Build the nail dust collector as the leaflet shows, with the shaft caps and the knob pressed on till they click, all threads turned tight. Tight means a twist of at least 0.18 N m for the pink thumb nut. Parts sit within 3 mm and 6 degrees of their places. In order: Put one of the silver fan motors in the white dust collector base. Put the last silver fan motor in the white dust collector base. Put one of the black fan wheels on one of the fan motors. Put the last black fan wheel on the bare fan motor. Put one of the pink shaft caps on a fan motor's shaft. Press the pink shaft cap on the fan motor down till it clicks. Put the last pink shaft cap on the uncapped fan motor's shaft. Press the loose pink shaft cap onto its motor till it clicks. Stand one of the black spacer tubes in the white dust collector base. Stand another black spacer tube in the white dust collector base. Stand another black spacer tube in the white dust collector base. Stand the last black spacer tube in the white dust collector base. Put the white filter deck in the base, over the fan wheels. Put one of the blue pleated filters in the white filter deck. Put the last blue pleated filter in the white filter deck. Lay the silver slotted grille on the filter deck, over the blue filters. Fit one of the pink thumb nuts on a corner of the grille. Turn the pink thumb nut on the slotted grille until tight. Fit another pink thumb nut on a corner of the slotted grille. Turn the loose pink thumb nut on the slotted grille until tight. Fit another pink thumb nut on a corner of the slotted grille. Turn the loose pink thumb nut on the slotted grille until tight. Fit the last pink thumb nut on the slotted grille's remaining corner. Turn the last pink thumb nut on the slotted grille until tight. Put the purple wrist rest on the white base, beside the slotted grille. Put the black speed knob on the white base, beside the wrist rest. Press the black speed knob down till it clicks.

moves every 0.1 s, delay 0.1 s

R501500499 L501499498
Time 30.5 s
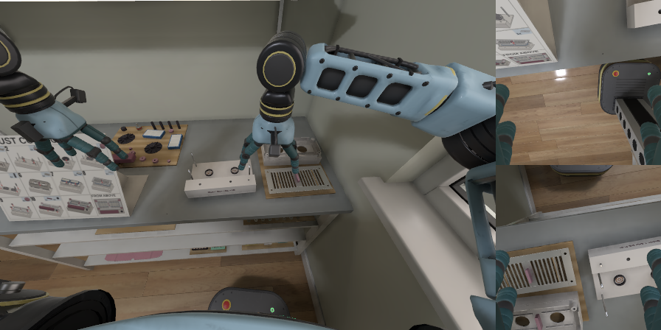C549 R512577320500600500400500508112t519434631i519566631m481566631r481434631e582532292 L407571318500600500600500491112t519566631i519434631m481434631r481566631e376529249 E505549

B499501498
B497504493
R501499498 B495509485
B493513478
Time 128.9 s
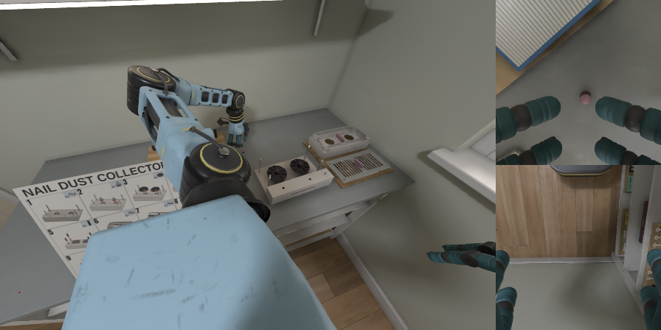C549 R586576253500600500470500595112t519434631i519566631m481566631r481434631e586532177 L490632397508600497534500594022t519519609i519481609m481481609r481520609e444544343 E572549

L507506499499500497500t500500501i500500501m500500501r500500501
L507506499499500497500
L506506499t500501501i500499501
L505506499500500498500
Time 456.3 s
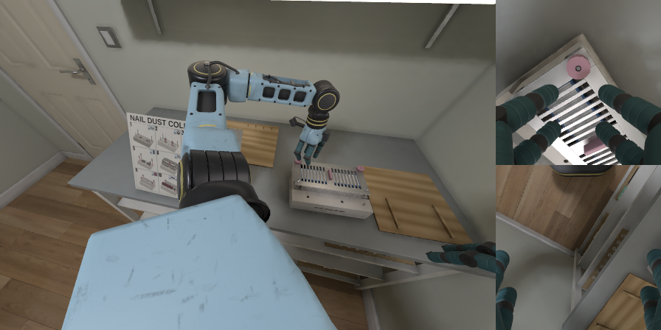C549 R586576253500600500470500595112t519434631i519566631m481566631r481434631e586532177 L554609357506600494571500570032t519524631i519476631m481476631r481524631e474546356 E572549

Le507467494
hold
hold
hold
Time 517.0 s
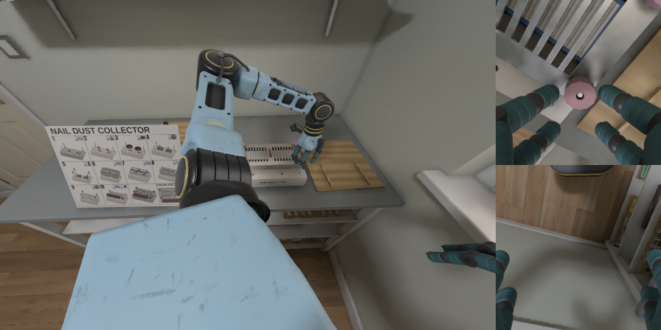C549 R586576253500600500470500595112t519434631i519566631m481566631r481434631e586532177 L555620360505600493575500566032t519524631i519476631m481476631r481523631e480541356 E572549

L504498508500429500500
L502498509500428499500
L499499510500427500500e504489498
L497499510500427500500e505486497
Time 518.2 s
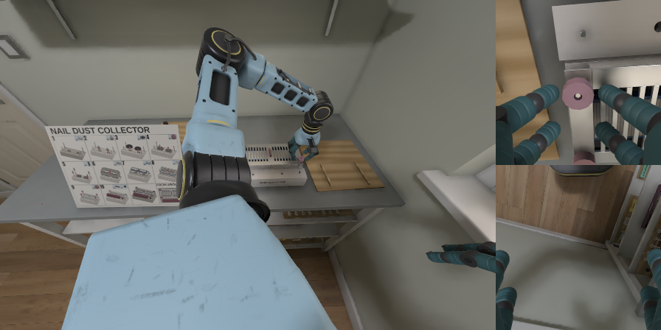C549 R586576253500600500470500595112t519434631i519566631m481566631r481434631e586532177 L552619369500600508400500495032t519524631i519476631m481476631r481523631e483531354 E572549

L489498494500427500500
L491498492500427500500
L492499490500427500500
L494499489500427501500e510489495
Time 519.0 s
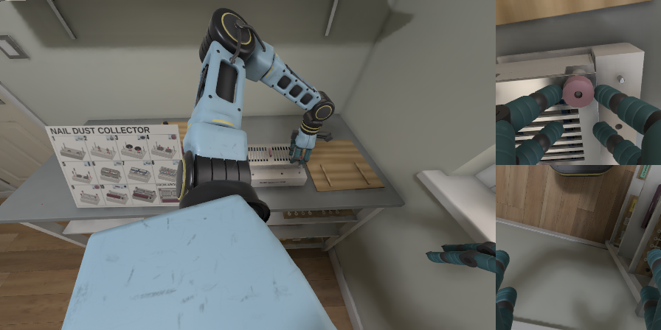C549 R586576253500600500470500595112t519434631i519566631m481566631r481434631e586532177 L547619365491600500494500400024t519520631i519480631m481479631r481521631e488524351 E572549

Lt500498499i500504499m500504499r500497499
Lt500494498i500511497m500509497r500491497
L499499499t500491496i500516494m500514494r500486495
Li500516494
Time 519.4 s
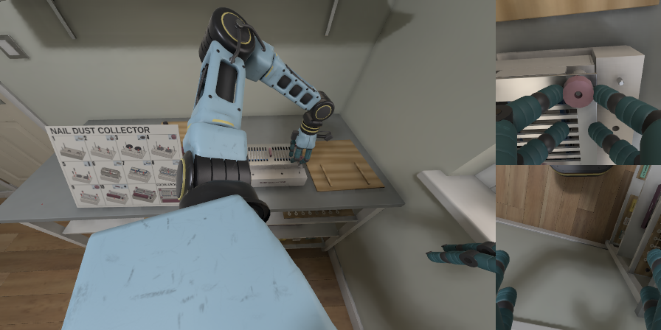C549 R586576253500600500470500595112t519434631i519566631m481566631r481434631e586532177 L547619364492600500496500400021t519518631i519481631m481486630r481515629e488524351 E572549

Lt500489496i500517493m500510496r500490496
Li500517494
Lm500504499r500496499
Lt500492498i500512496m500499501r500501501
Lt500495499i500507498m500495502r500505502
Lt500496499m500495502r500505502
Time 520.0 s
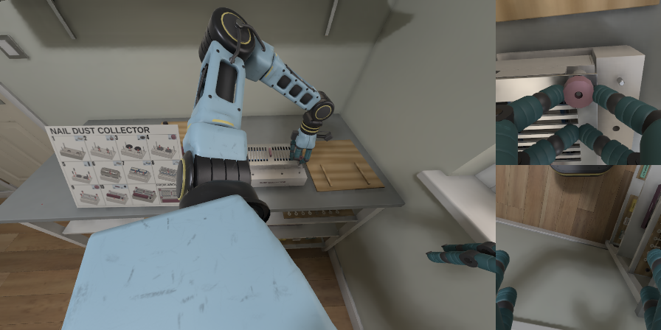C549 R586576253500600500470500595112t519434631i519566631m481566631r481434631e586532177 L547619364492600500496500400020t519518630i519482631m481494627r481507627e487524351 E572549

L499498499500504500500i500506498m500495502r500505502
L500499502500524500500
L501499505500547500500
L503499508500564500500i500507498e495511505
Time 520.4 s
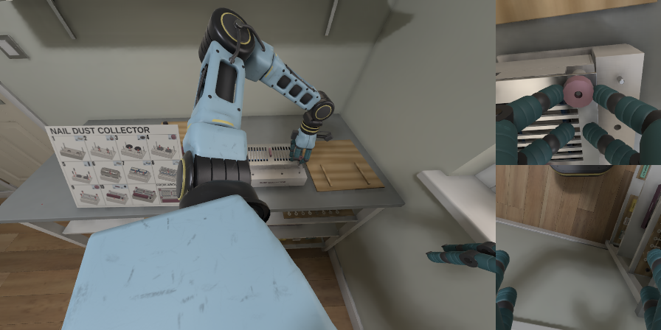C549 R586576253500600500470500595112t519434631i519566631m481566631r481434631e586532177 L547619365492600501489500401021t519518631i519481631m481489629r481512629e487524351 E572549

L505499508501572500500t500495499i500509498m500501500r500499500e495510504
L507499507501575500500t500494499i500510497m500503499r500497499e495509504
L508499505501575500500t500493498i500511496m500504498r500496498e495510504
L509499503500575500500i500512496m500504498r500496498e494511504
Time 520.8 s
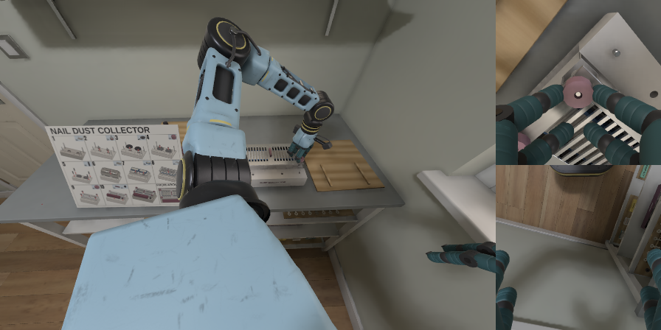C549 R586576253500600500470500595112t519434631i519566631m481566631r481434631e586532177 L549619368496600507417500445020t519518631i519482631m481489629r481511629e485529353 E572549

L510499500500576500500i500511496m500502499e494512504
L510499498500576500500t499494498m500500501r500499500e494513504
L510499495501576500500t499495499i500509497m500498501r500501501e495511503
L509499493501575500500r500502501
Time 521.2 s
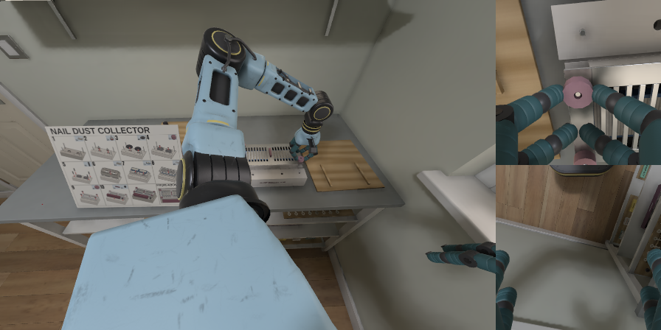C549 R586576253500600500470500595112t519434631i519566631m481566631r481434631e586532176 L553619369502600508401500517019t519517631i519482631m481492628r481509628e483532354 E572549

L507499491501575500500t500496499i500508498m500497501r500503501
L506499489500576500500i500507498m500497501r500504501
L504499488500576500500t500497499i500505498m500497501r500504501
L502499488500576500500m500497501
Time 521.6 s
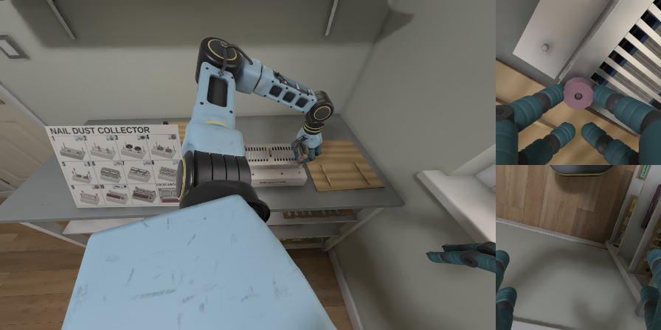C549 R586576253500600500470500595112t519434631i519566631m481566631r481434631e586532177 L556619366507600505449500586020t518518631i519482631m481489629r481511629e481536355 E572549

L499499488500575499500m500499500
L496499488500575500500t500494498i500508497m500502499r500498499
L494499488500575500500t500493498i500510497m500504499r500496499
L492499489500576500500t500492497i500511496m500505498r500494498
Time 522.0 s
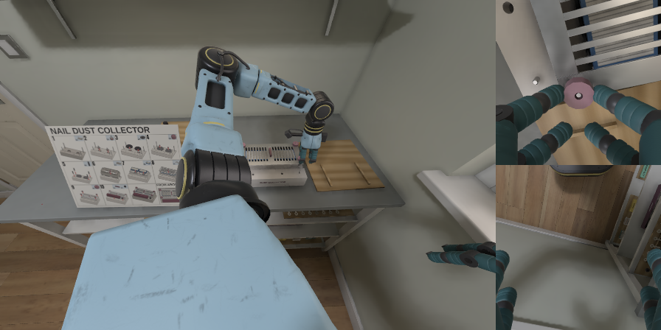C549 R586576253500600500470500595112t519434631i519566631m481566631r481434631e586532176 L556619362508600497542500591020t519518631i519482631m481488629r481513629e479540356 E572549

L491499491500572500500t500494498i500509497m500503499r500496499
L492499494500552500500t500498499i500503499m500499500r500501500
L495499496t500501500i500498500m500496501r500505501
L497499497500511500500t500503500i500496500m500493501r500507501
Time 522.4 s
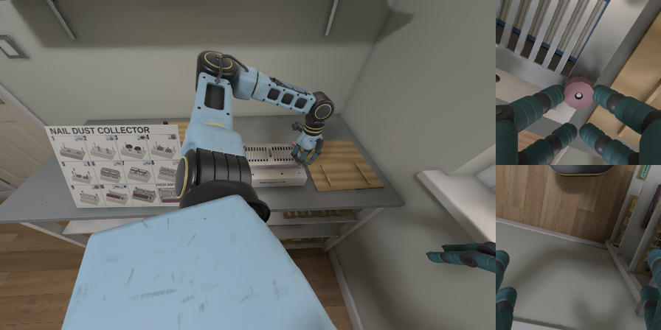C549 R586576252500600500470500595112t519434631i519566631m481566631r481434631e586532176 L554619360504600492590500543020t519518631i519482631m481491628r481509628e479541356 E572549

L499499498t500505500i500494500m500492501r500508501
Lt500505500m500490501r500509501
Lm500492502r500508502
Lt500501500m500493502r500506502
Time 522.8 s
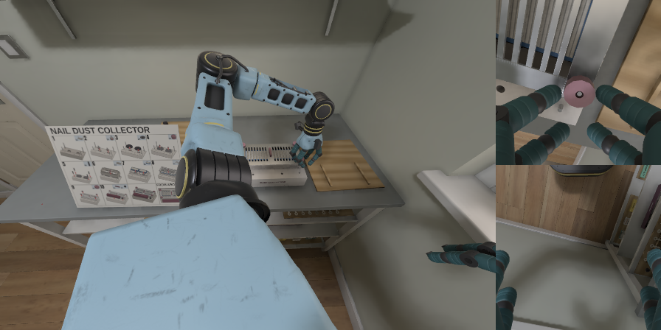C549 R586576253500600500470500595112t519434631i519566631m481566631r481434631e586532177 L554619360503600492594500534031t519524631i519477631m481482629r481518629e479541356 E572549

Lr500504501
hold
hold
L502499501500476500500
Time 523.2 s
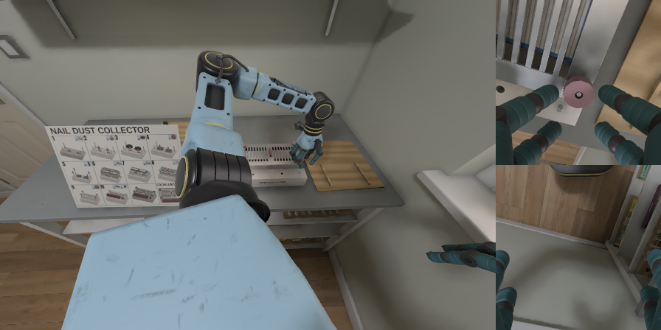C549 R586576253500600500470500595112t519434631i519566631m481566631r481434631e586532177 L554619360503600492594500535032t519524631i519476631m481477631r481523631e479541356 E572549

L505499503500452500500
L506499505500433500500
L506499507500427499500
L504498509500425499500e504492499
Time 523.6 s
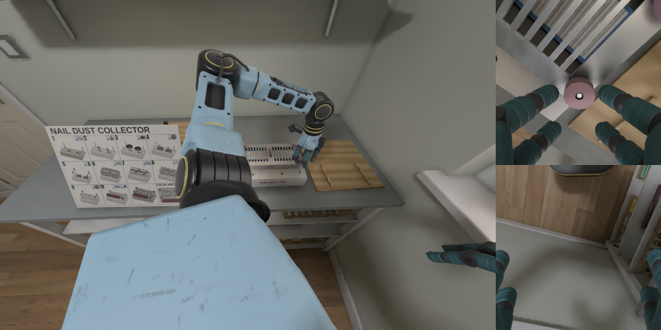C549 R586576253500600500470500595112t519434631i519566631m481566631r481434631e586532177 L556619362507600495556500583032t519524631i519476631m481477631r481523631e479540356 E572549

L502498510500424499500e505488498
L499498510500424500500e506488498
L497499510500424500500e506489498
L495499509500424500500e507489498
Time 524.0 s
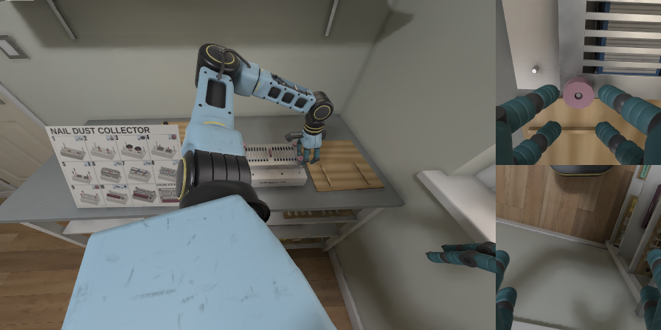C549 R586576253500600500470500595112t519434631i519566631m481566631r481434631e586532177 L556619365508600502473500596032t519524631i519476631m481477631r481523631e480537355 E572549

L493499508500424500500e507487497
L491499506500424500500e508487497
L489499504500424500500e508486496
L488499502500425500500
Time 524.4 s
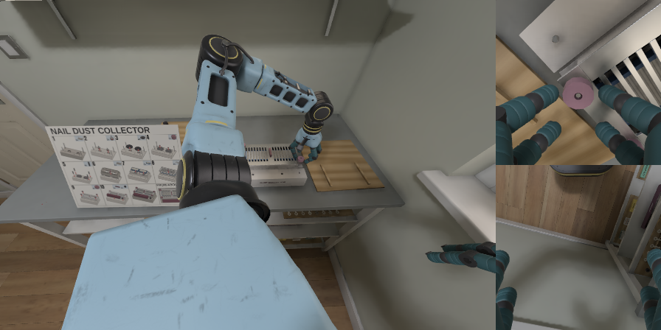C549 R586576253500600500470500595112t519434631i519566631m481566631r481434631e586532177 L554619368505600507414500551032t519524631i519476631m481477631r481523631e482534355 E572549

L488498500500425500500
L488499498500424500500
L488499495500424500500
L489499493500424500500e509488496
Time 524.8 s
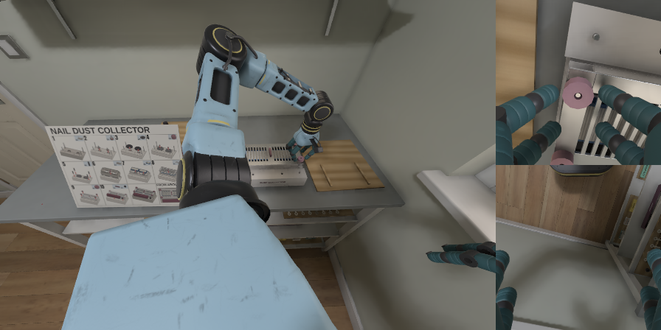C549 R586576253500600500470500595112t519434631i519566631m481566631r481434631e586532177 L550619368498600508405500468032t519524631i519476631m481477631r481523631e484530353 E572549

L491499491500424500500e510487495
L493499489500424500500e510487495
L495499489500428500500t500495500i500504500m500505500r500496500e509489495
L497498492500449500500
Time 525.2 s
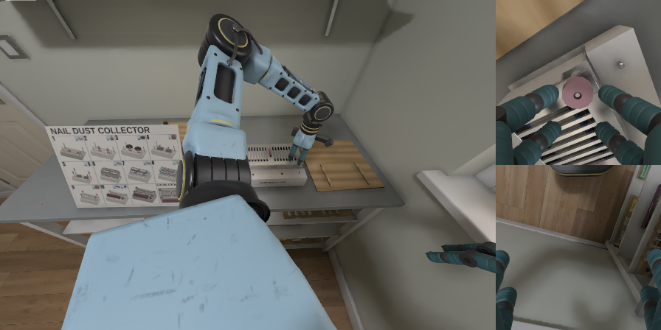C549 R586576253500600500470500595112t519434631i519566631m481566631r481434631e586532177 L548619366493600503464500407032t519524631i519476631m481477631r481523631e486526352 E572549

L498499495500472500500t500495500i500504500m500505500
Lt500496500i500504500m500504500r500496500
Lt500499500i500501500m500501500r500499500
Lt500495498i500507498m500507498r500494498
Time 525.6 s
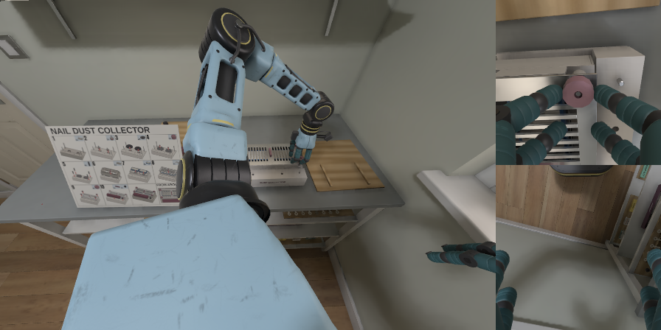C549 R586576253500600500470500595112t519434631i519566631m481566631r481434631e586532177 L547619364492600500497500400023t519519631i519480631m481482631r481519631e487524351 E572549

Lt500492497i500512496m500511496r500490497
Lt500491497i500514495m500513495r500488496
Lt500490497i500515495m500511496r500489496
Li500515495
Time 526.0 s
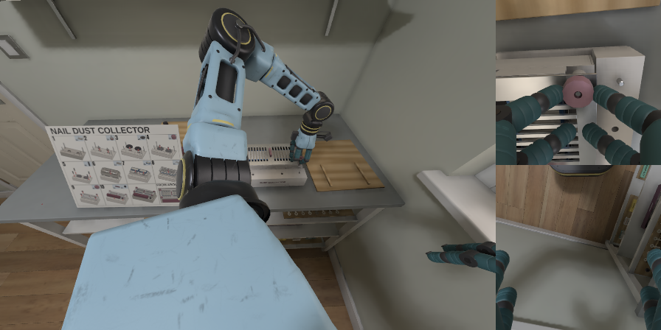C549 R586576253500600500470500595112t519434631i519566631m481566631r481434631e586532177 L547619364492600500497500400021t519518631i519481630m481493627r481508627e487524351 E572549

Lt500490497
Li500514495m500502499r500498499
Lt500494498i500509497m500497501r500503501
Lt500496499i500506498m500494502r500506502
Li500505499
L500499501500513500500i500506499
L500499504500536500500t500495499i500507499m500499501r500500501
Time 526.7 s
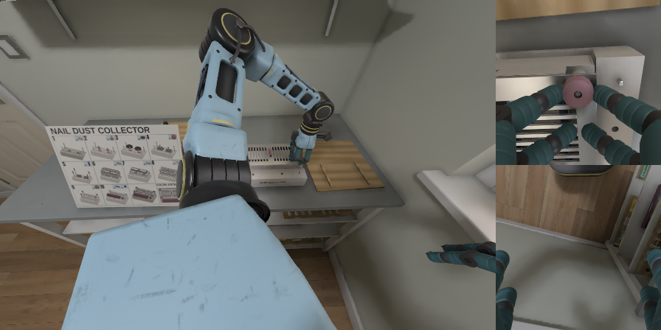C549 R586576253500600500470500595112t519434631i519566631m481566631r481434631e586532177 L547619364492600500497500400021t519518631i519481631m481490628r481512628e488524351 E572549

L502499507500557500500i500508498m500501500r500499500
L504499508501569500500t500494498i500510497m500502499r500497499e495510504
L506499508501573500500i500511496m500503499r500497499e496510504
L508499506501575500500t500493498i500512496m500504499r500496499e496510504
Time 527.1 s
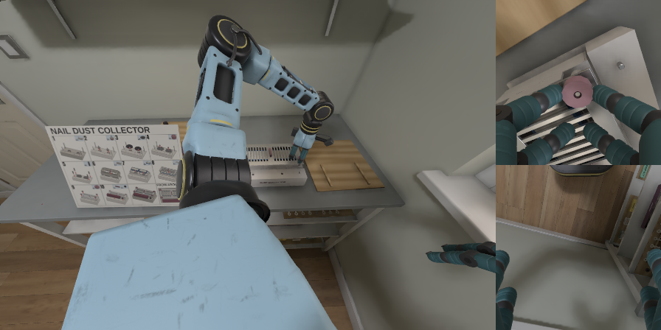C549 R586576253500600500470500595112t519434631i519566631m481566631r481434631e586532177 L548619367493600504448500415021t519518631i519480631m481490629r481512629e486527352 E572549

L509499504500576500500t500492498i500512496m500504499e495511504
L510499501500576500500i500513496r500497499
L510499499500576500500
L510499497501576500500t500493498i500510497m500499500r500501500
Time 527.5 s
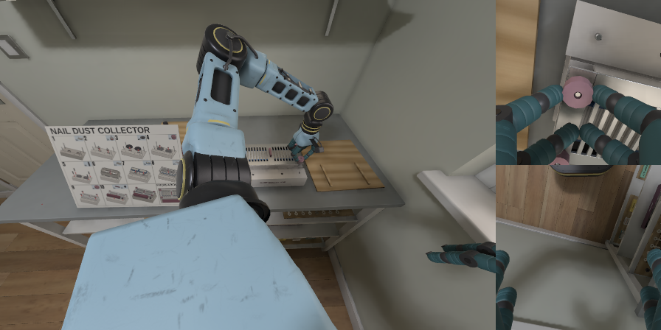C549 R586576253500600500470500595112t519434631i519566631m481566631r481434631e586532176 L552619369500600508400500495020t519518631i519481631m481493628r481508628e483532354 E572549

L510499495501576500500t500495499i500508498m500497501r500503501
L509499492501576500500t500496499i500506499m500495502r500505502
L507499490500576499500t500497499i500505499m500495502r500505502e496509502
L505499489500576499500i500504499m500495502r500505502e496509502
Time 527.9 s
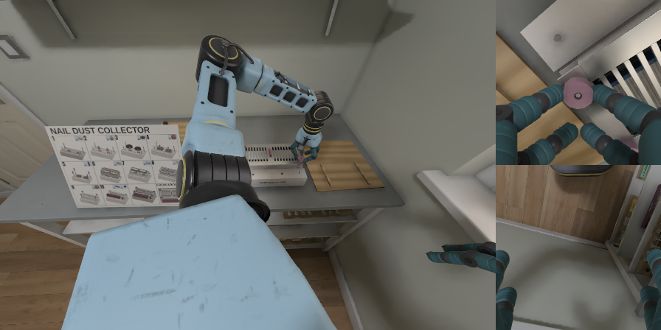C549 R586576253500600500470500595112t519434631i519566631m481566631r481434631e586532177 L555619368505600506424500565020t519518631i519481631m481491628r481510628e481535355 E572549

L503499488500575499500t500497499i500503499
L501499488501575500500
L498499487501576500500t499496499i500504499m500501500r500500499
L495500488500576500500t499495499i500505498m500502499r500498499
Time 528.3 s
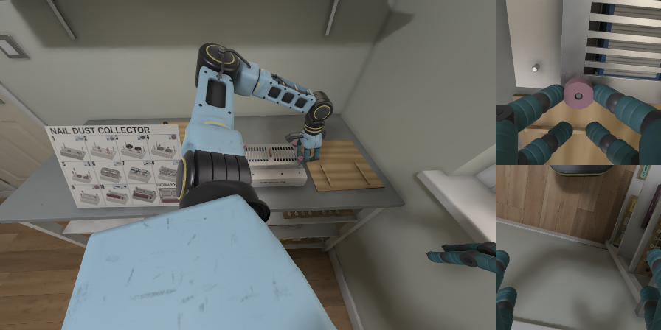C549 R586576253500600500470500595112t519434631i519566631m481566631r481434631e586532176 L557619364509600499510500599021t519518631i519481631m481487630r481515630e480539355 E572549

L493499489500576500500i500506498
L491499490500576500500m500502499
L492499492500563500500t500498499i500503499m500501500
L494499495500540500500t501500500i500499500m500499501r500501500
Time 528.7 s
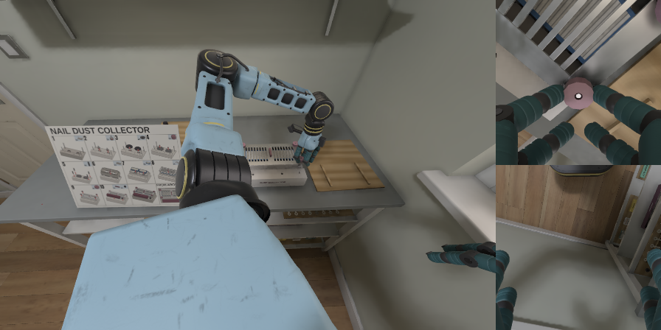C549 R586576252500600500470500595112t519434631i519566631m481566631r481434631e586532176 L555619361506600493576500565020t518518631i519482631m481489629r481513629e479541356 E572549

Lt500502500i500497500m500496501r500503500
Lt500504500i500496500m500494501r500506501
Lt500506500i500494500m500490501r500508501
Li500496500m500491501r500507501
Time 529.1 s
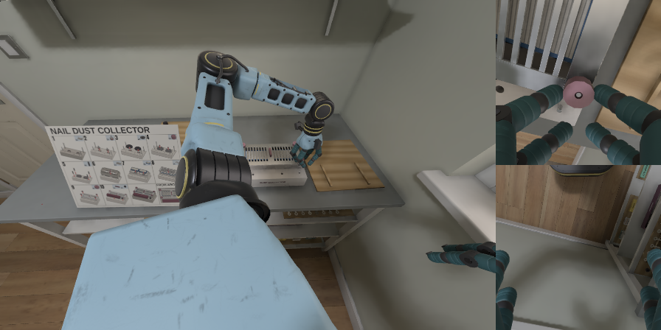C549 R586576253500600500470500595112t519434631i519566631m481566631r481434631e586532177 L554619360503600492594500535026t519521631i519479631m481485630r481516630e479541356 E572549

Lt500502500i500498500m500493501r500506501
Lm500496500
Lm500497500
hold
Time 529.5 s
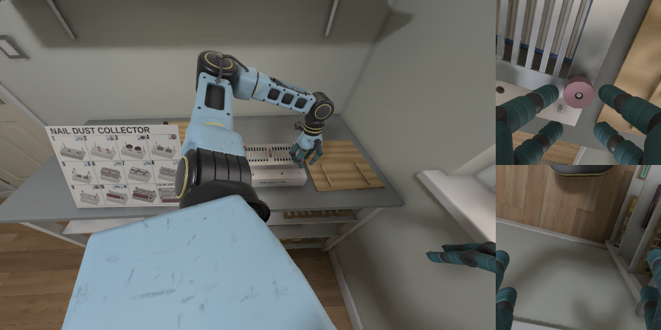C549 R586576253500600500470500595112t519434631i519566631m481566631r481434631e586532177 L554619360503600492594500535032t519524631i519476631m481477631r481523631e479541356 E572549

hold
L502499500500476500500r500501500
L505499502500452500500
L507499505500433500500
L506499507500427499500
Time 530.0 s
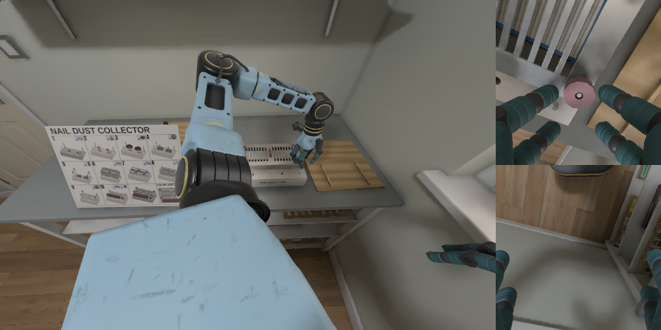C549 R586576253500600500470500595112t519434631i519566631m481566631r481434631e586532177 L554619360505600492584500554032t519524631i519476631m481476631r481524631e479541356 E572549

L504499509500425499500
L502499510500424500500
L499499510500424500500e506487498
L497499510500424500500
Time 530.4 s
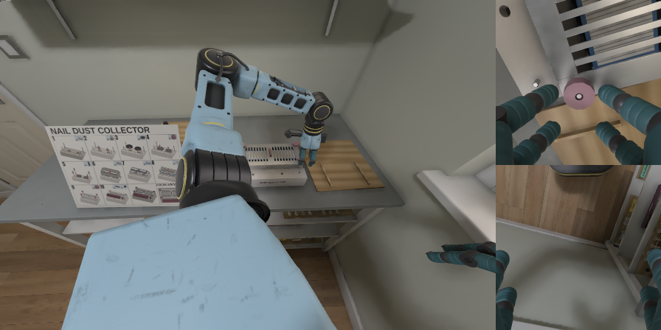C549 R586576253500600500470500595112t519434631i519566631m481566631r481434631e586532177 L556620363509600498516500599032t519524631i519476631m481476631r481524631e479539356 E572549

L495498509500424500500
L493499508500424500500
L491499507500424500500
L489499505500424500500e508486496
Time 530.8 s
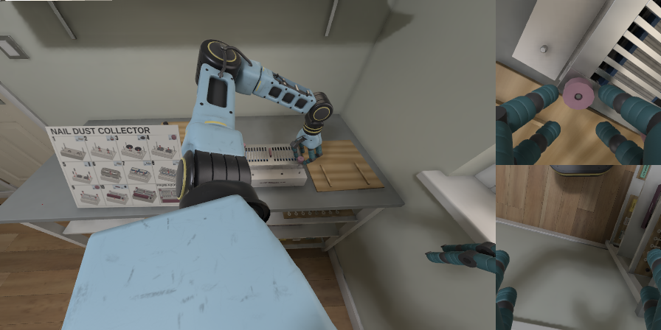C549 R586576253500600500470500595112t519434631i519566631m481566631r481434631e586532177 L555620367507600505435500576032t519524631i519476631m481476631r481524631e481536355 E572549

L488498502500424500500
L488498499500424500500
L488499497500424500500
L488499495500424500500
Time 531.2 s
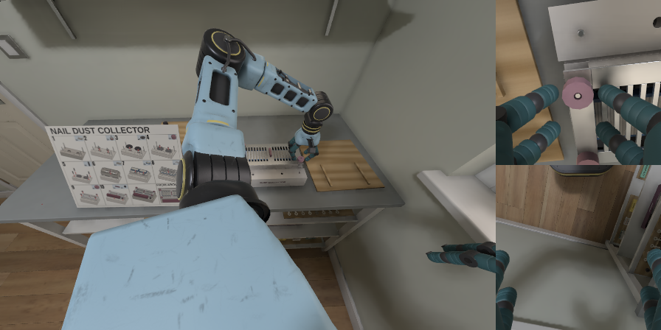C549 R586576253500600500470500595112t519434631i519566631m481566631r481434631e586532177 L552619369500600508400500499032t519524631i519476631m481476631r481524631e483531354 E572549

L489499493500424500500e509488496
L491499491500424500500e510487495
L493499489500424500500e510487495
L495499489500427500500t500494500i500505500m500505500r500495500e509490496
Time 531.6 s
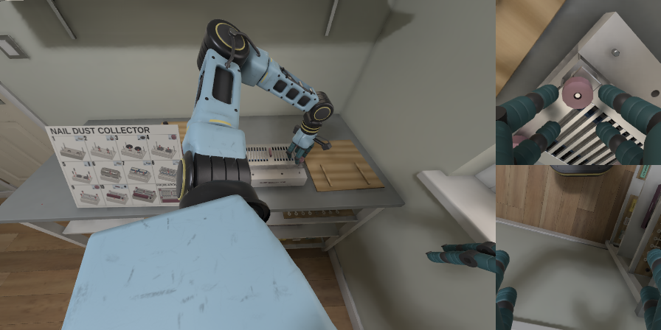C549 R586576253500600500470500595112t519434631i519566631m481566631r481434631e586532177 L548620367494600505436500423032t519524631i519476631m481476631r481524631e485527352 E572549

L497498492500448500500
L498499495500471500500t500494500i500505500m500505500
Li500505500m500505500r500496500
Lt500496499i500505499m500504499r500496499
